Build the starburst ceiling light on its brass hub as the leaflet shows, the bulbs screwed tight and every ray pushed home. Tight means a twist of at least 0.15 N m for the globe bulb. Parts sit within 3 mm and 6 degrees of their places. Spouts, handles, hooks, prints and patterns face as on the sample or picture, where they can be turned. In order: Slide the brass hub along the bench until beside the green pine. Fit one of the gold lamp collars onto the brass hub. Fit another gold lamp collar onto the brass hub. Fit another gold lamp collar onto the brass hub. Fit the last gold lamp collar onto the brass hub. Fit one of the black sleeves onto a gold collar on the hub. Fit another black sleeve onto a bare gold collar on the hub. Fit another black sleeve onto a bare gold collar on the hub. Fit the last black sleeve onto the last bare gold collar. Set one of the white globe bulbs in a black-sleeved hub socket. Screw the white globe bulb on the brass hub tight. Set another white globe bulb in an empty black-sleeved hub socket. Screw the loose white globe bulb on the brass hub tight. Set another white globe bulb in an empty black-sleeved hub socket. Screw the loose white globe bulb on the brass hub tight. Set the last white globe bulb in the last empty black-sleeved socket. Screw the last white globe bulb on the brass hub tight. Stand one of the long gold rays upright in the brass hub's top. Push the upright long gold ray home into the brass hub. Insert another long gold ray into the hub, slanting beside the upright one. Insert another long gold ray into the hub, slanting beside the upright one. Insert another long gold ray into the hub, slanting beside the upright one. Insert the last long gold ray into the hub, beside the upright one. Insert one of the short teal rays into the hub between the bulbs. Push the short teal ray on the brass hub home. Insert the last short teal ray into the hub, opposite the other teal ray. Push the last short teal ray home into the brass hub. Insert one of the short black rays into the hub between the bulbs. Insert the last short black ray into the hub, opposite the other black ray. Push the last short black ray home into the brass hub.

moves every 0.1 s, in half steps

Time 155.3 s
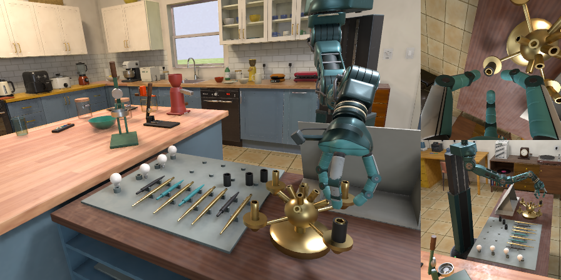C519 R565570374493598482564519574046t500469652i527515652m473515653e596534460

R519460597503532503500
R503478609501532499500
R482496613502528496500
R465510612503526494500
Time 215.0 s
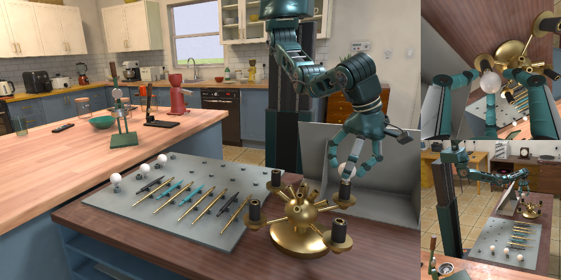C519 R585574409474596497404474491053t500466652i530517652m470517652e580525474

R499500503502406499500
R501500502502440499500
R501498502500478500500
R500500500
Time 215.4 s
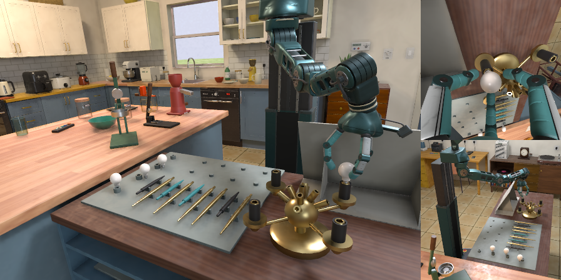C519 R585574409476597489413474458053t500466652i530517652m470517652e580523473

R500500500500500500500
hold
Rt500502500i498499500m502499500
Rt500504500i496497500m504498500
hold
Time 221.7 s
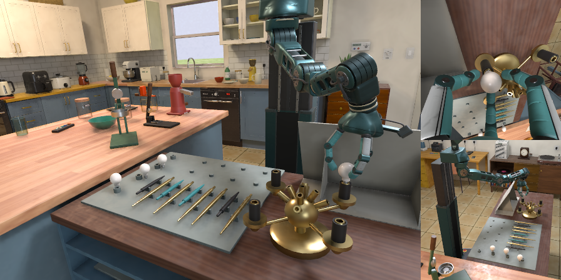C519 R585574409477597489413474458045t500469653i526515653m474515653e580523473

Rt500505500i495497500m505497500
Rt500505500i495497500m505497500
Rt500505500i499500500m502499500
Rt500503499i496498498m504498498
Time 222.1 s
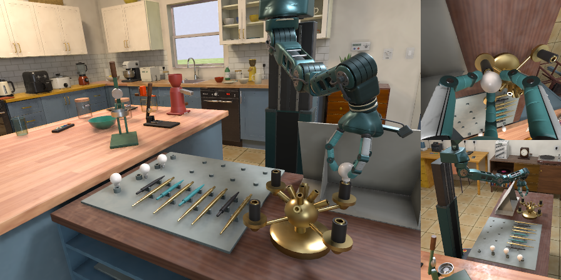C519 R585574409477597489413474458038t500473653i524514653m477514653e580523473

R500500500500506500500t500506497i490494496m510494496
R499500498500540500500t500510495i485491493m515492493
R499500498500576500500t500511495i485491493m515492493
R501498497500594500500
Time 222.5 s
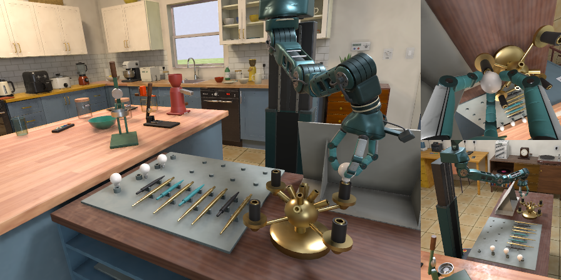C519 R585574409474597498404474491036t500474652i523513652m478513652e580524474

R499498498500596500500t500510496
R499498496498596501500
R499498498498598501500
R497498499498598501500
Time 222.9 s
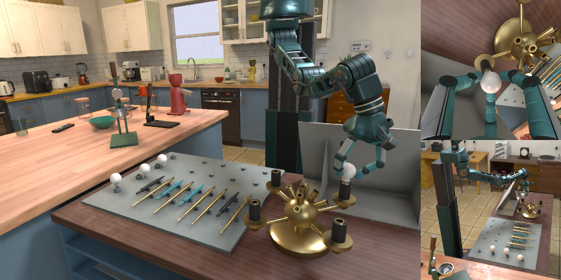C519 R585574409479596515422474556036t500474652i523513652m478513652e580526475

R497498499500598500500
R497498499500598500500
R497498499498590501500
R497498499498558501500
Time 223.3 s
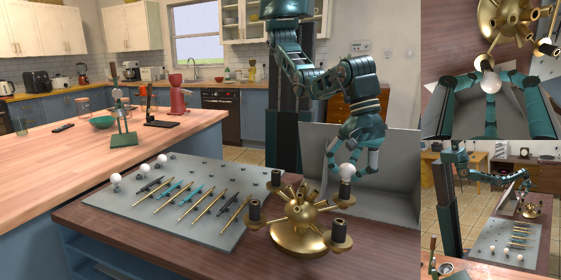C519 R585574409493597525473474593036t500474652i523513652m478513652e581527475

hold
R500498500
R500498500500500500500
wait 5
R500496500
hold
hold
Rt500505498i493496497m507496497
Rt500499500i499500500m501500500
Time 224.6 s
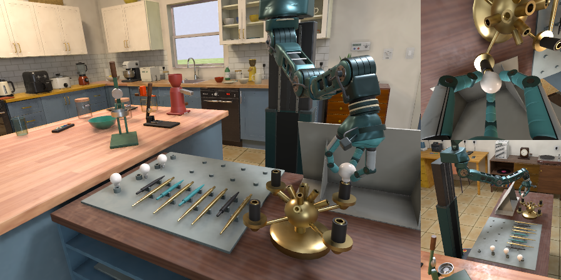C519 R585574409494597525477474594036t500474652i523513652m478513652e581527475

Ri501500500m499500500
Rt500499500i501501500m499501500
Rt500498500i501501500m499501500
R501500502500492500500t500497500i502501500m498501500
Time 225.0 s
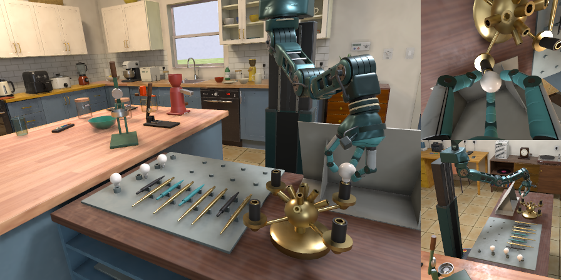C519 R585574408494597525477474594040t500472652i525514653m476514653e581527475

R501500502500460500500t500494500i505503500m494503500
R501502504500426500500
R501500504500406500500
R503500503500402500500
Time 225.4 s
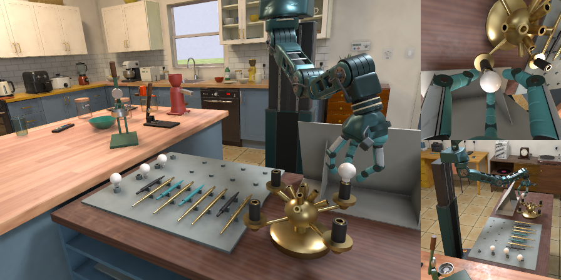C519 R585574409483597520438474574052t500466652i530517653m470517653e580527475

R503500501500402500500
R501502502500402500500
R499500503500402500500
R499498503500404500500
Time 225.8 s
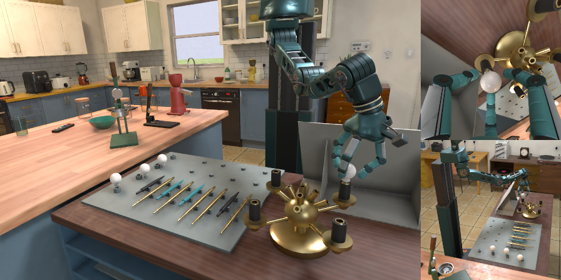C519 R585574409474597504405474515053t500465652i530517653m470517653e580526474

R499500503500404500500
R499500503502408499500
R499500503502442499500
R500498500500478500500
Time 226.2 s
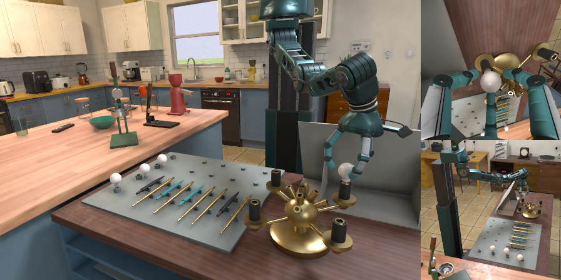C519 R585574409477597489413474458053t500465652i530517653m470517653e580523473

R500500500
hold
hold
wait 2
Rt500505500i495497499m505497499
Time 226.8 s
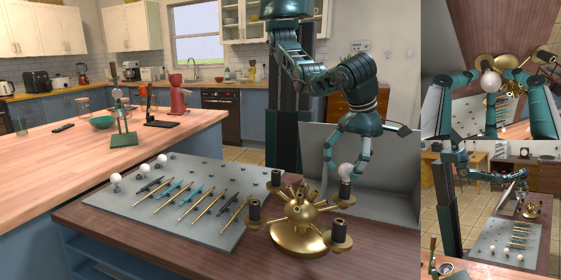C519 R585574409477597488413474457053t500466652i530517653m470517653e580524474

hold
Rt500505500i495497500m505497500
Rt500504500i496498500m504498500
Rt500504500i496498500m504498500
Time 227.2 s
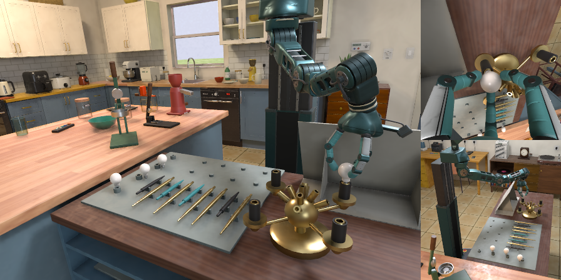C519 R585574409477597488413474457040t500472652i524514652m476514652e580523474

Rt500505500i496498500m504498500
Rt500501500i499499500m501499500
R500500500500508500500t500504498i493496497m506496497
R499500498500542500500t500509496i488493494m512493494
R499500498500578500500t500511495i486492493m514492493
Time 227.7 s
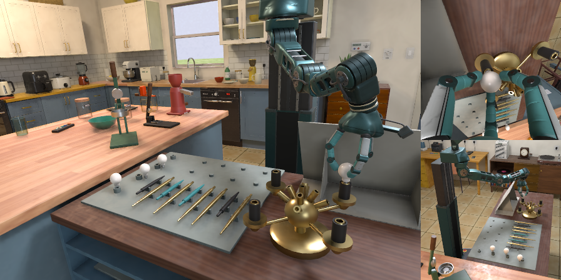C519 R585574409475597491409474468037t500473652i523513652m477513652e580524474

R501500497500596500500m513493494
R499500496500600500500
R499498496500600500500
R499498498498600501500
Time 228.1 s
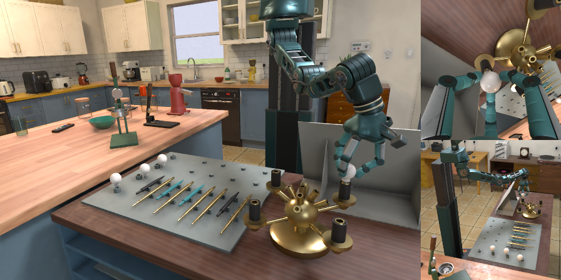C519 R585574409476596510410474535036t500473652i523513652m478513652e580525474

R499498498498600501500
R497498499498600501500
R497498499500600500500
R497498499500594500500
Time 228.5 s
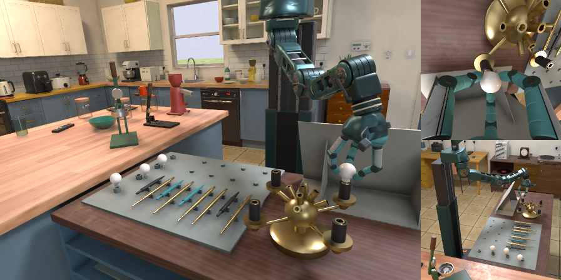C519 R585574409488596524457474586036t500473652i523513652m478513652e581527475

R497498499498560501500
R500498500498522501500
hold
R500498500500500500500
hold
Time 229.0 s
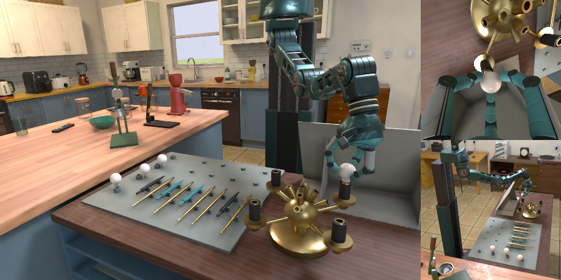C519 R585574409495597525481474595037t500473652i523514652m477513652e581528475

Rt500508497i490494496m510494496
Rt500503499i497498499m503498499
Rt500499500i501500500m499500500
Rt500499500m499501500
Rt500498500i501501500m499501500
Rt500498500i502501500m498501500
R500500500500492500500t500495500i505503500m495503500
R503502501500460500500
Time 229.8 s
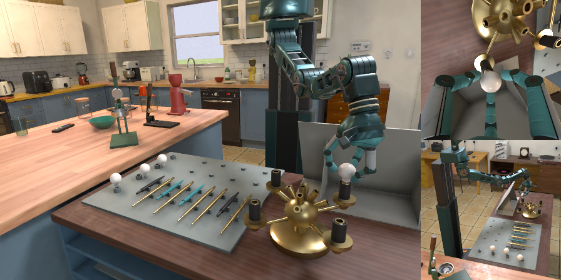C519 R585574408493597525476474594047t500468652i527516652m473516652e581527475

R503502503500424500500t500497500m496502500
R503502503500404500500t500498500i502501500
R503500501500400500500
R501500502502400499500
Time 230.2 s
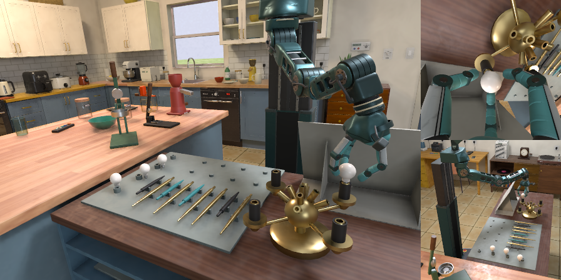C519 R585574409479597515422474558053t500465652i530517652m470517652e581527475

R501500504502400499500
R499500504499400498500
R499500503499400498500
R499500503500400500500
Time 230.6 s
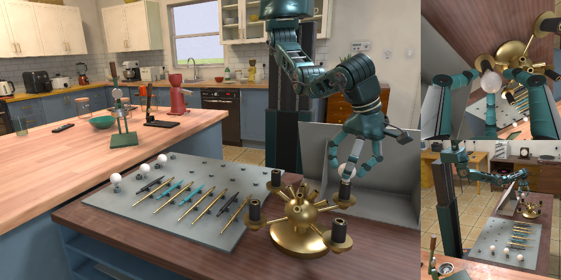C519 R585574409474597497404474491053t500465652i530517652m470517652e580525474

R499498503500406500500
R501500502502442499500
R500500500502478499500
hold
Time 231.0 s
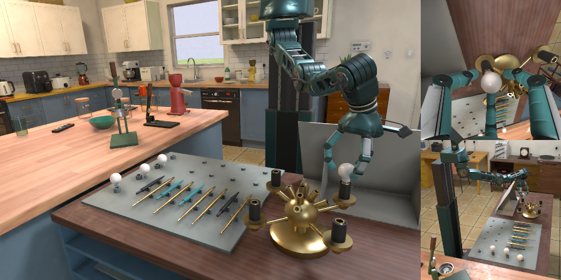C519 R585574409477597489413475457053t500465652i530517652m470517652e580523473

hold
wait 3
R500502500
hold
hold
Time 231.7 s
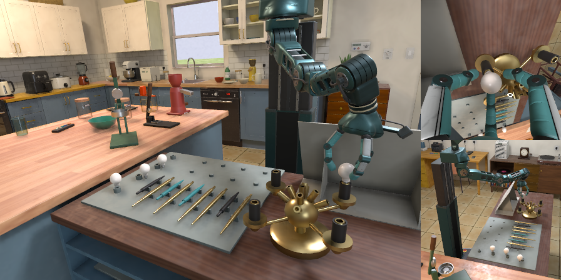C519 R585575409477597489413475458053t500465652i530517652m470517652e580523473

hold
Rt500504500i496498500m504498500
hold
Rt500504500i496498500m504498500
Rt500504500i496498500m504498500
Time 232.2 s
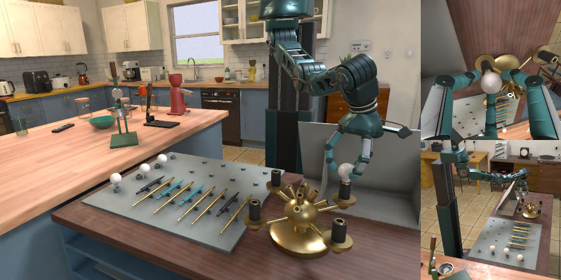C519 R585575409477597489413475458044t500470652i526515652m474515652e580523473

Rt500504500i496498500m504498500
Rt500504500i496498500m504498500
Rt500504500i499500500m499500500
R500500500500508500500t500500501i498499499m502499499
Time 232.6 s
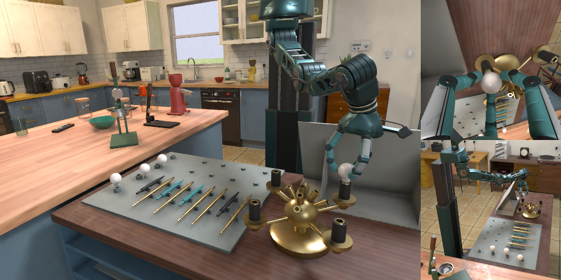C519 R585575409477597489413475458039t500473653i524514653m475514653e580523473

R499500498500540500500t500504498i493496497m507496497
R499500496500574500500t500508497i488493495m513493495
R499500496500594500500t500510496i486492494m515491494
R499498496498598501500
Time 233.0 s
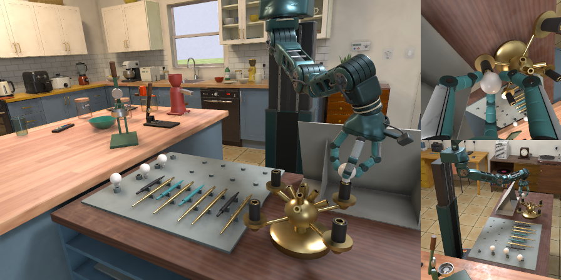C519 R585575409475597503404475509036t500474652i523513652m477513652e580524474

R499498496498598501500m514492494
R497498497500598500500
R497498499500596500500
R497498499498596501500
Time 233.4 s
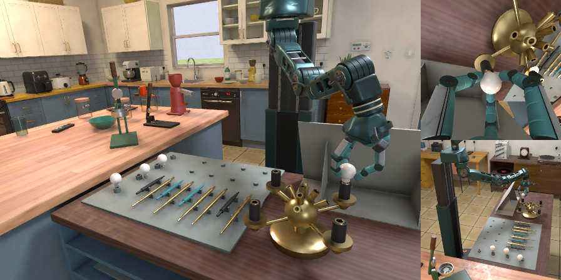C519 R585575409482597519433474569036t500474652i523513652m477513652e580526475

R496498499498598501500
R496498499500592500500
R498498501500558500500
hold
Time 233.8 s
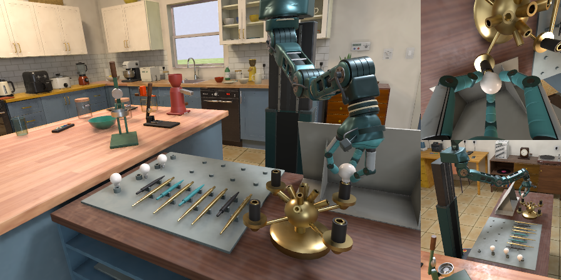C519 R585575408494597525477475594036t500474652i523513652m477513652e580528475

hold
R500498500
hold
hold
hold
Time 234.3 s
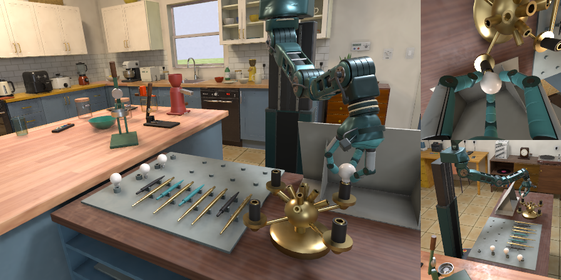C519 R585575408494597525476475594036t500474652i523513652m477513652e581528475

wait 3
R501496502
hold
hold
Rt500508497i490495496m510494496
Rt500503499i497498499m503498499
Rt500499500i501500500m499500500
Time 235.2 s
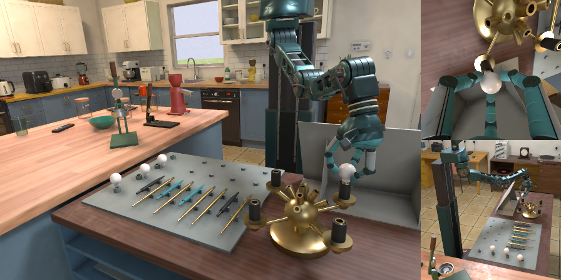C519 R585575408494597525476475594037t500473652i523514652m476514652e581528475

Rt500499500
Rt500498500i501501500m499501500
R500498500500494500500t500498500i502501500m498501500
R501498502500462500500t500495500i505503500m495503500
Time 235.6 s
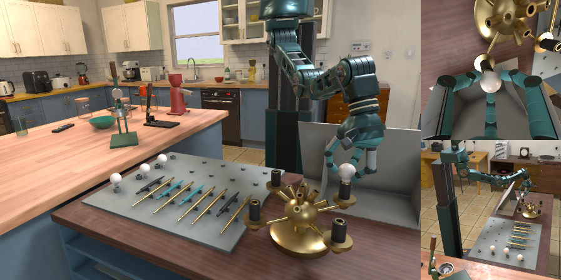C519 R585574409493597524472475593042t500470652i525515652m474515652e581528475

R501500504500426500500t500495500
R503502503501406502500t500496500
R503500501500402500500i502501500m498501500
R503498501500402500500
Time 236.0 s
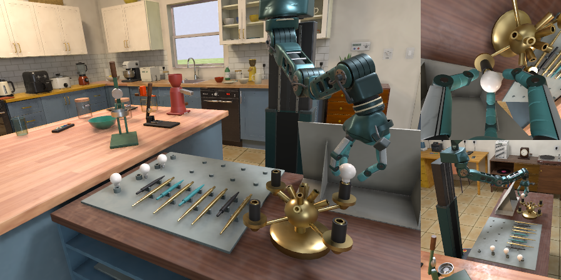C519 R585574409480597516426474562052t500466653i529517652m471517653e580527475

R499500504500402500500
R499502504502402499500
R499500503502404499500
R499498503500404500500
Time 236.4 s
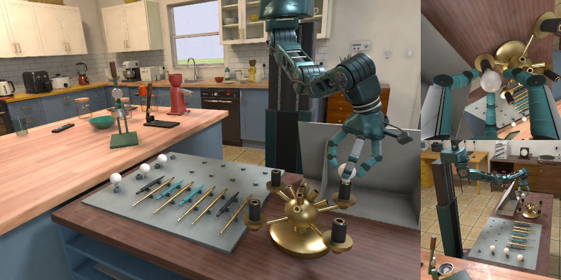C519 R585574409474597497404474490053t500466653i530517652m470517653e580525474

R499500503500410500500
R501500502500442500500
R500500500500478500500
R500500500
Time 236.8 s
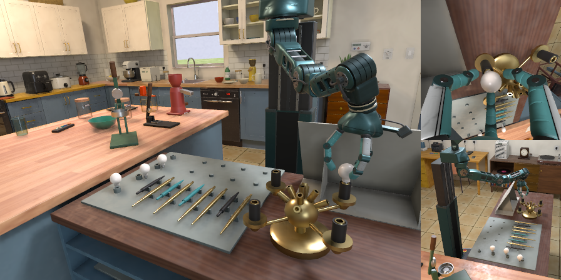C519 R585574409477597488413474457053t500466653i530517652m470517653e580524474

hold
Rt500503500i498499500m503498500
Rt500505500i496498500m505497500
Rt500505500i496498500
Rt500505500i496498500m505497500
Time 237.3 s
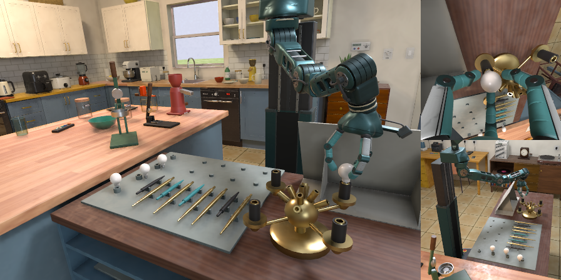C519 R585574409477597488413474458044t500470652i527516652m474515653e580524474

Rt500505500i496498500m505497500
Rt500505500i496498500m505497500
Rt500499500i499499500m501500500
Rt500504498i495497498m506497497
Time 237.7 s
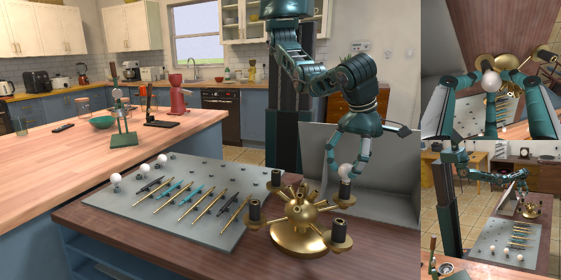C519 R585574409476596488413474458039t500472653i525514653m477513653e580524474

R499500498500508500500t500509496i489494495m511494495
R499500498500540500500t500513495i486492493m514492493
R501500497500576500500t500512496i487492494
R501498496500596500500
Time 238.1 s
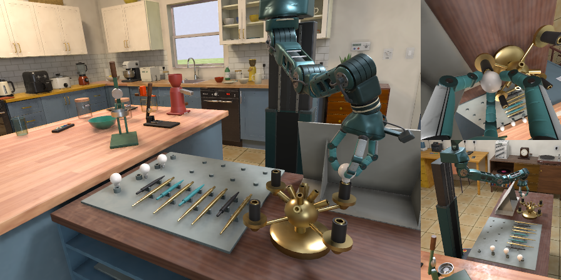C519 R585575409474596498404474492036t500474652i523514652m478513652e580524474

R501498496500600500500m513492494
R499500496498600501500
R499500496498600501500
R497498497498600501500
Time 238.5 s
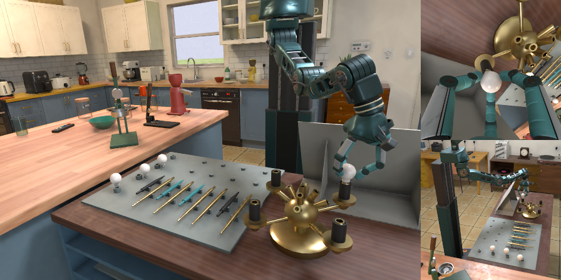C519 R585575409479596516423474558036t500474652i523514652m478513652e580526475

R497498497500600500500
R497500499500602500500
R497500499500594500500
R498498501498560501500
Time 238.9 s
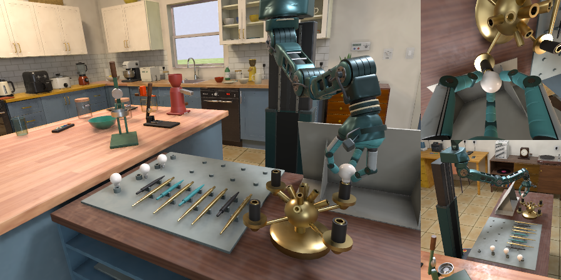C519 R585575409493597525472474592036t500474652i523514652m478513652e581527475

hold
hold
R500498500
hold
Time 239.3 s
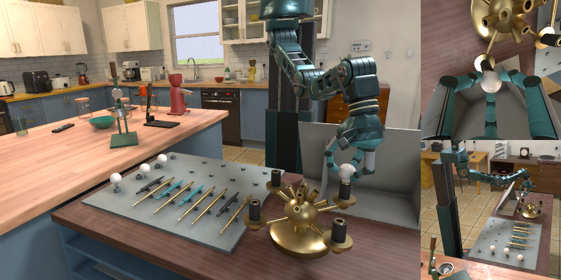C519 R585575408495597525481474595036t500474652i523514652m478513652e581528475

hold
Rt500508497i491494496m510494496
Rt500503499i497498499m503498499
Rt500499500i501500500m499500500
Rt500499500
Rt500498500i501501500m499501500
R501500502502494499500t500498500i502501500m498501500
R501500502502460499500t500494500i505503500m495503500
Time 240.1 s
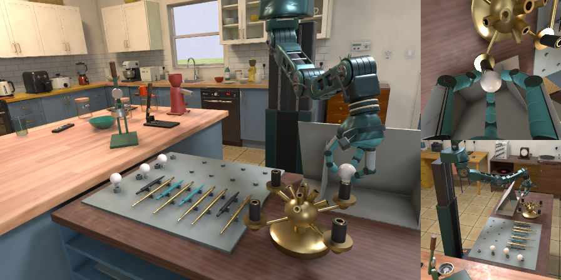C519 R585574409495597525480474594041t500471653i526515652m476514652e581527475

R501502502500424500500m494503500
R503502501500404500500
R503502503500400500500
R501500504500400500500
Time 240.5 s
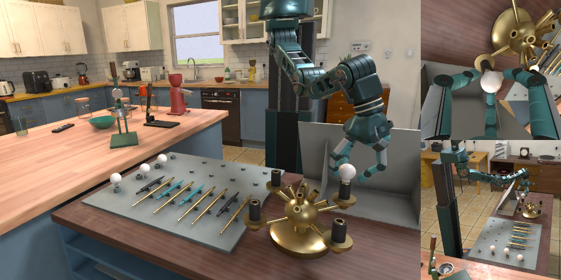C519 R585575409479596516423474558052t500466653i530517652m470517653e581527475

R501500502500400500500
R501498502501400497500
R499500503501400497500
R499500503500400500500
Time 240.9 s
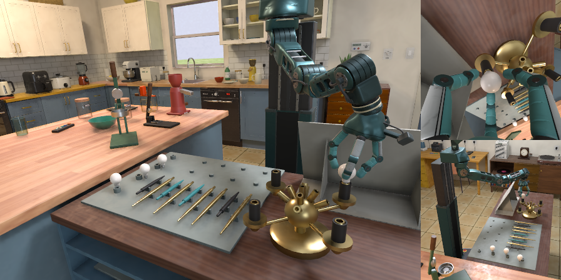C519 R585575409474597498404474491053t500466653i530517652m470517653e580524474

R499500504500406500500
R501498502500440500500
R500500500
hold
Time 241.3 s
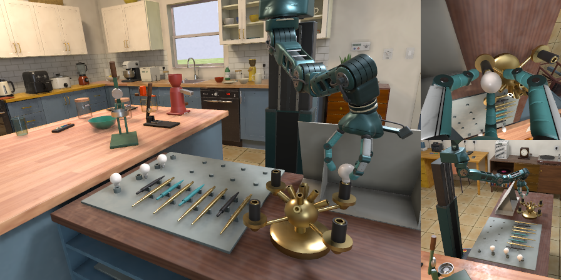C519 R585575409477597489413474458053t500466653i530517652m470517653e580523473

hold
hold
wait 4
Rt500506500i496498500m504497500
hold
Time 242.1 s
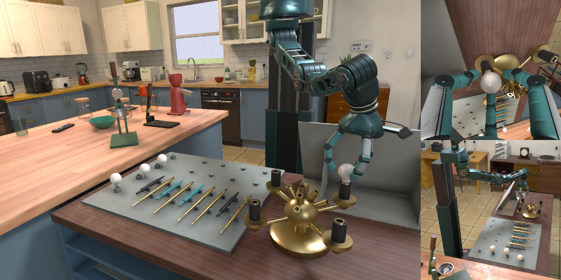C519 R585575409476597489413474458048t500469653i528516652m472516653e580523473

Rt500506500i496498500m504497500
Rt500506500i496498500m505497500
Rt500505500i496498500
Rt500500499i496498500m505497500
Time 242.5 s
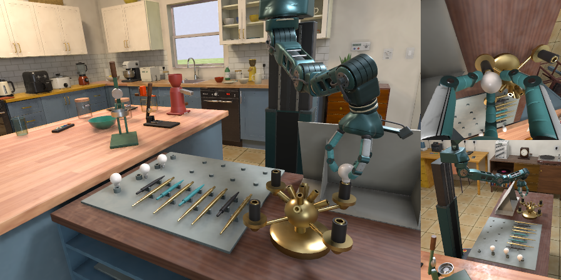C519 R585575409476597489413474458039t500474653i524514652m476514653e580523473

Ri499499500m500500499
R499502498500506500500t500507498i496497498m506497497
R499502498500540500500t500512497i491494496m511494495
R499500498500574500500t500514496i487492495m515491494
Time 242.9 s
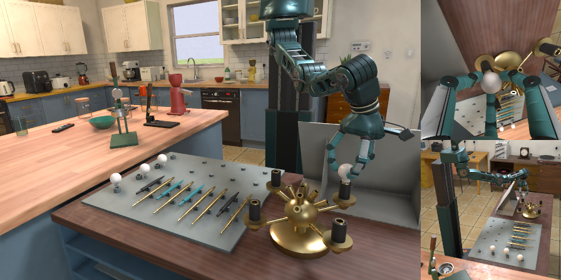C519 R585575409475597493407474475036t500475653i523513652m476514652e580523473

R499500496500594500500i487492495
R497500497500598500500t500511496i489493495m513492495
R497500497500598500500t500512495i488493494m514491494
R497500497500598500500
